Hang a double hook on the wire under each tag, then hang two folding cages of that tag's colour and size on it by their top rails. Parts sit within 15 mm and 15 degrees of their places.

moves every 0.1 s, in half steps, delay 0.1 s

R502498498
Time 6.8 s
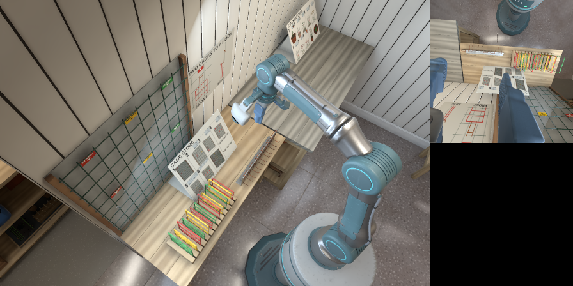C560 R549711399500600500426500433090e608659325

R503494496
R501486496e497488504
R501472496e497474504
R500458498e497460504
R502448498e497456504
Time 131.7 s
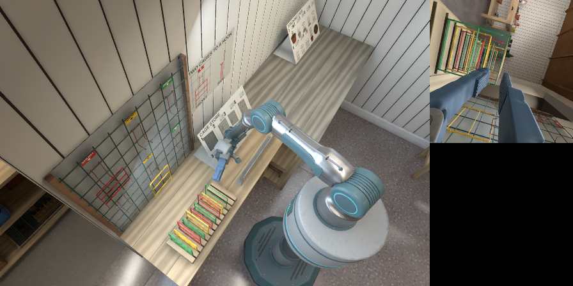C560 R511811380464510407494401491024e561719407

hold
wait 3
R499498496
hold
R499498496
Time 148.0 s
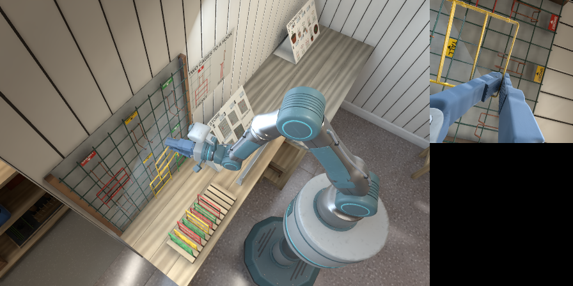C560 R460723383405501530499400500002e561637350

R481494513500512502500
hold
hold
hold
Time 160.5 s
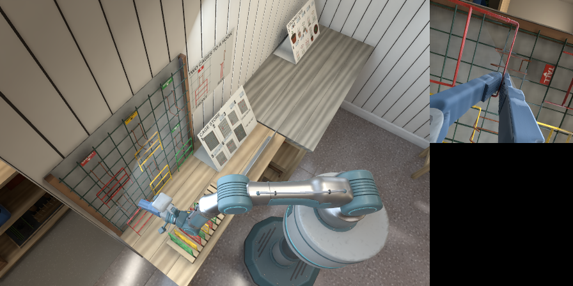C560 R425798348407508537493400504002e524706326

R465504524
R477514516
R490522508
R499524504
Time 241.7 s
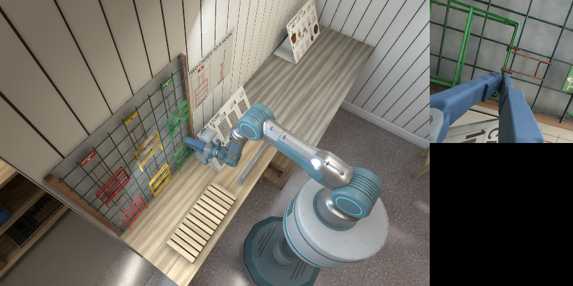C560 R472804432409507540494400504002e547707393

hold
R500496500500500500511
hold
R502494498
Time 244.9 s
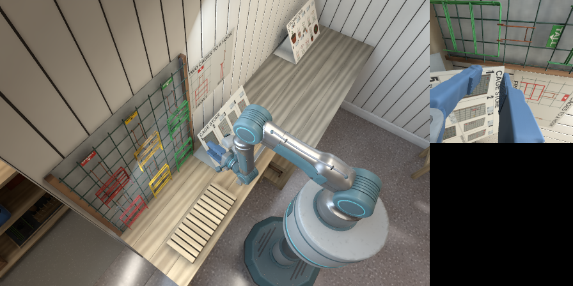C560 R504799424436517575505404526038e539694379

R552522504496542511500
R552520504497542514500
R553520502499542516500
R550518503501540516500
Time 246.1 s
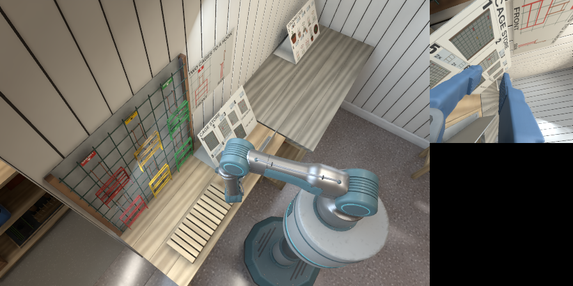C560 R531810425502501600555417500038e529715360

R536512501507534526500
R537512499507534526500
R535512498507532526500
R535512498508530524500
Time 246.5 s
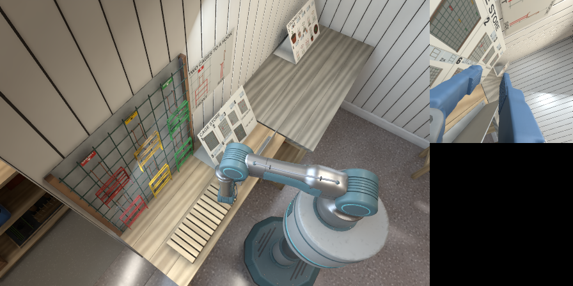C560 R538813425525498597567428481038e529721360

R535510500510532524500
R535512498510532524500
R533512498508530524500
R529510497506528523500
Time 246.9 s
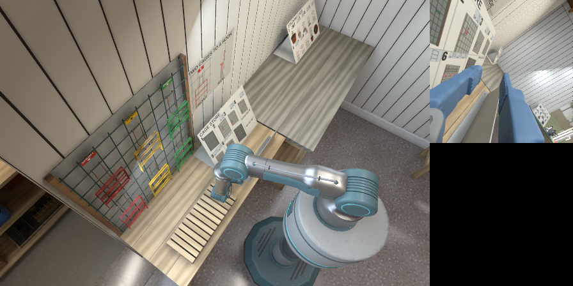C560 R544816425545497589572442462038e530724362

R523508498505524519500
R516506499504518513500
R511502498503510507500
R506498499
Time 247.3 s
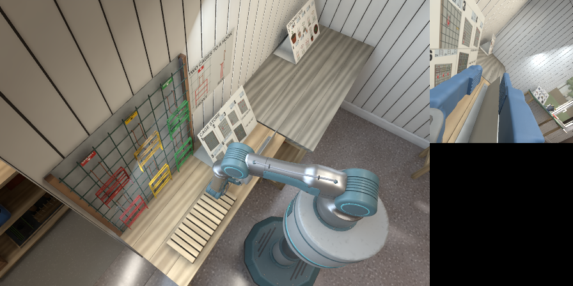C560 R547818425557500582572450451038e531726363

hold
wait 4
R504498501
hold
hold
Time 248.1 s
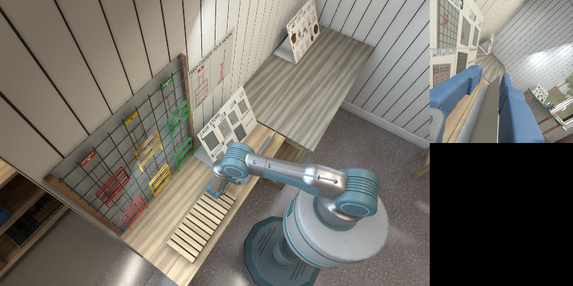C560 R548818425557500582572451451038e531725364

R504496501
hold
hold
B502503500
B508512500
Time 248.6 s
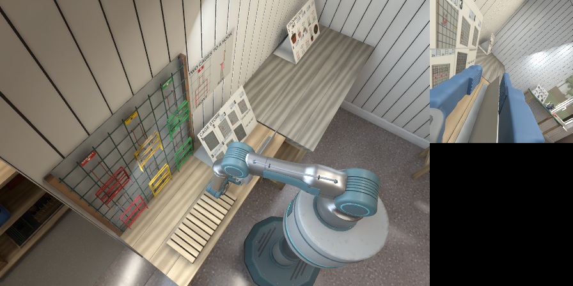C560 R548818425557500582572451451038e530725364

B516526500
B524539499
B529547499
B532551499
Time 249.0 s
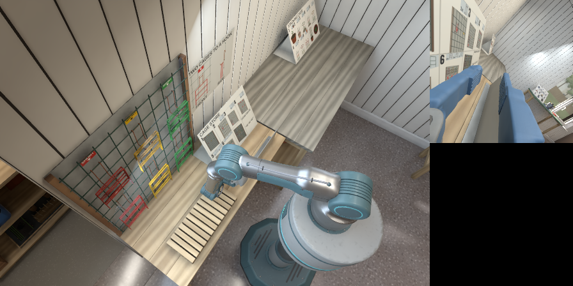C560 R536818420557500582572450451038e516726357

B531550500
B527545500
B521535500
R506498501 B514522500
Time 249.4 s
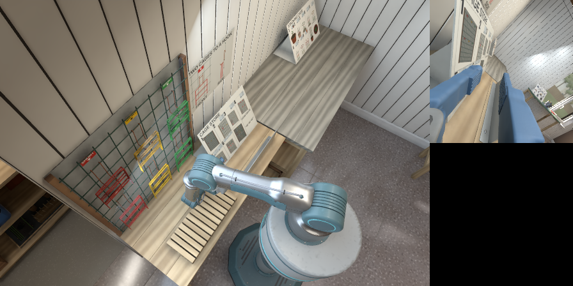C560 R515818410557500582571450450038e497725349

hold
hold
hold
hold
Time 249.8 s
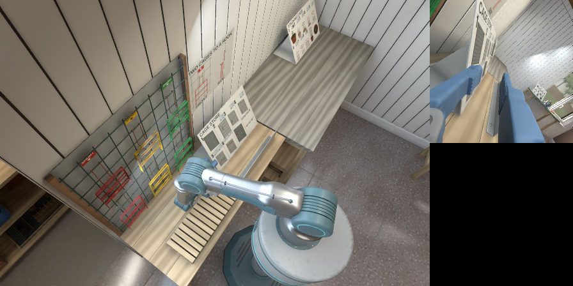C560 R512818409557500582571451450038e494725348

hold
hold
hold
R491520506
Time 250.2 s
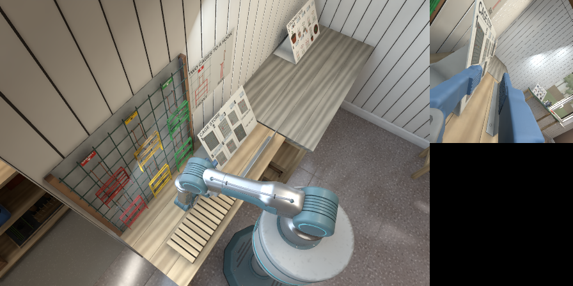C560 R511818409557500582571451450038e494725348

R477544514
R465564522
R461568523
R468560520500498502500
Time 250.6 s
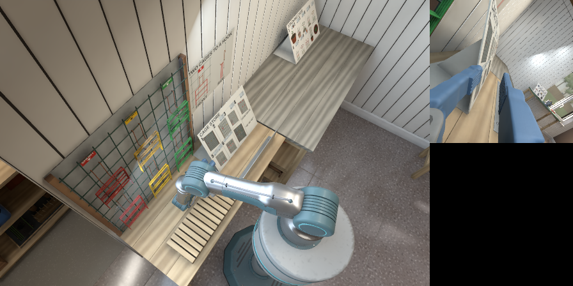C560 R506827412558500582571450450038e497740348

R477542514
R490520508
R497506504
hold
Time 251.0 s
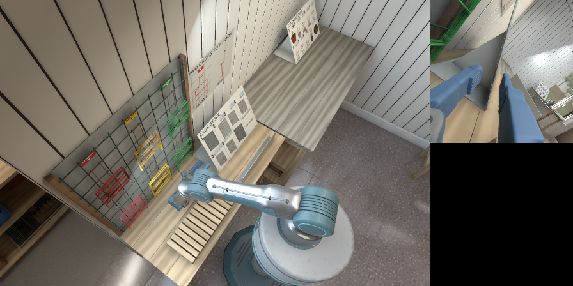C560 R502835415557500582571451450038e500748347

hold
hold
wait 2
R500498498
hold
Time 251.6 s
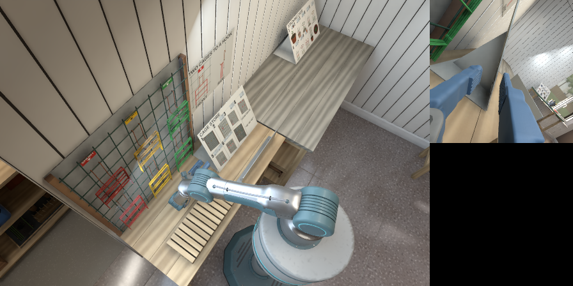C560 R501835415557500582572451451038e500748347

hold
hold
R514498515
R525498531
R531498542
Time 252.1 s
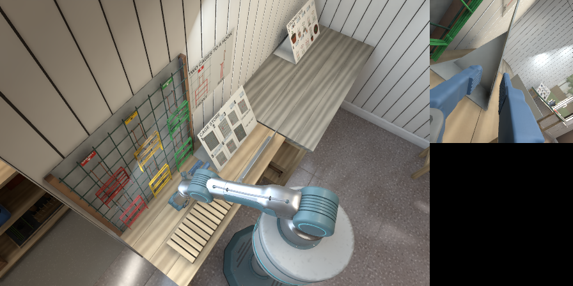C560 R502835416557500582572451451038e500747350

R531498542
R528498538
R522498533
R517500528
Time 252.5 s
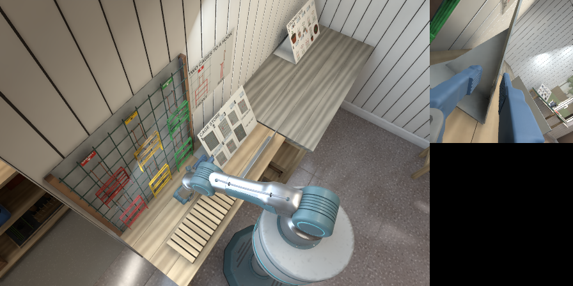C560 R508835425557500582572451451038e503747356

R514500525500500500462
R507502516
R501500508
R498500502
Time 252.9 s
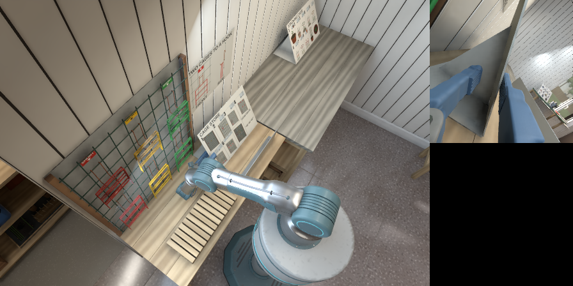C560 R510836429557500582572451450028e505748358

hold
hold
hold
hold
R491498482500502502500
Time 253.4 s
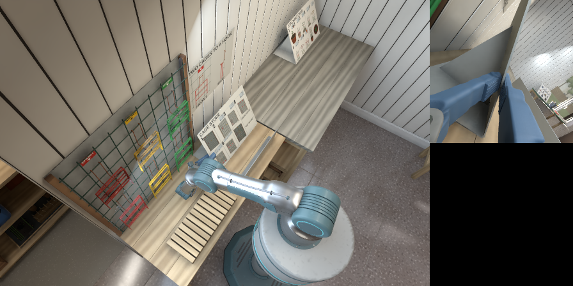C560 R509836429557500582571450450002e505749358

R480498464500504502500
R472498452500506502500
R473498450500508502500
R474498454
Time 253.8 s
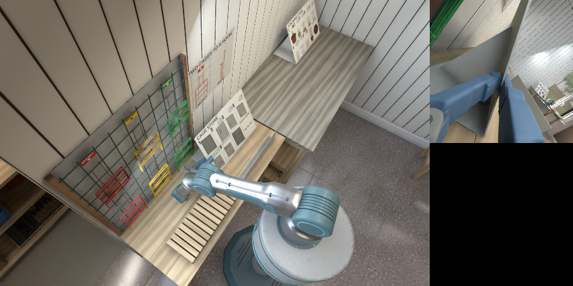C560 R504836421561500580569450447002e503751352

R475498457500504502500
R475498459
R475498459
R475498459
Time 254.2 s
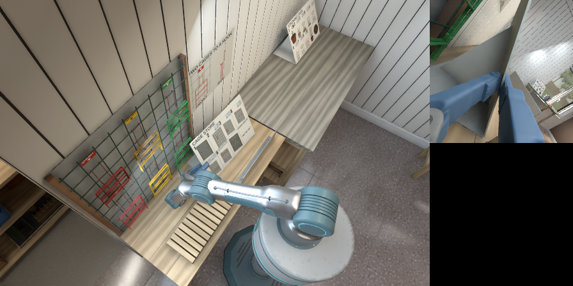C560 R499836413562500578568450446002e501752346

R473498456
R470498452502496502500
R467498449502494502500
R467498447502494500500
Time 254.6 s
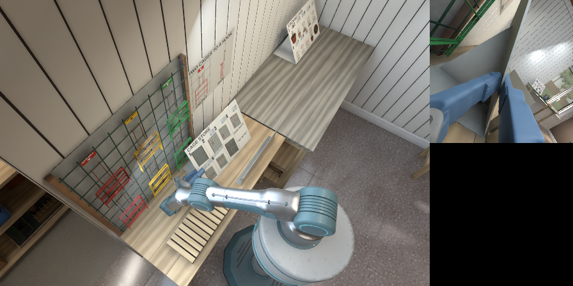C560 R493836403560500580569451448002e499754338

R467498447500494500500
R467498447
R467498447
R470498452502498502500
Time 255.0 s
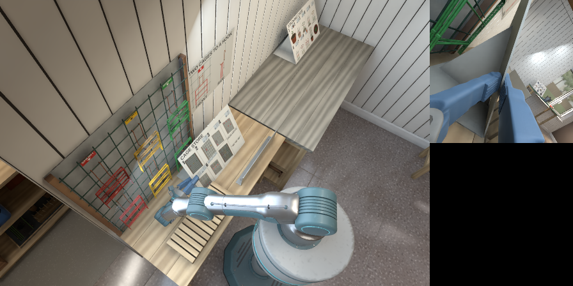C560 R485836392559500581570450449002e498756330

R475498461
R486498475
hold
hold
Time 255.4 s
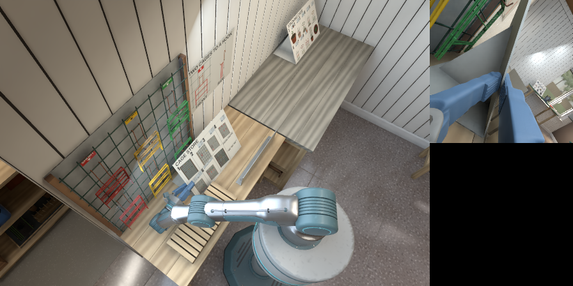C560 R481836387558500582571451450002e499759326

hold
R506496501500498500516
R508496499
hold
R503496496
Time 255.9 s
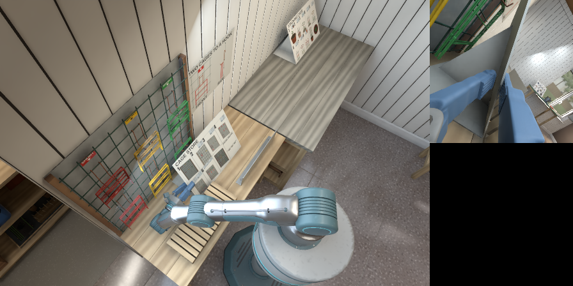C560 R482836387557500582571450451022e498757326

R493494482
R486492465
R486490455
R496486455
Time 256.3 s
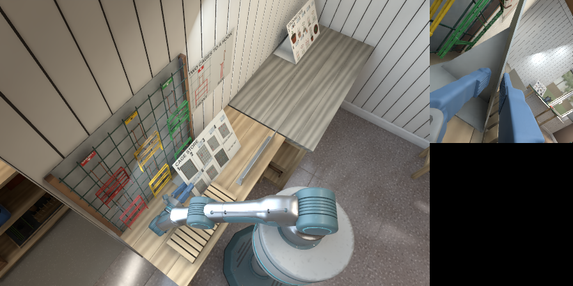C560 R480835382557500582571451451022e498758322

R515478462
R534470468
R551462467
R560458460500502502540
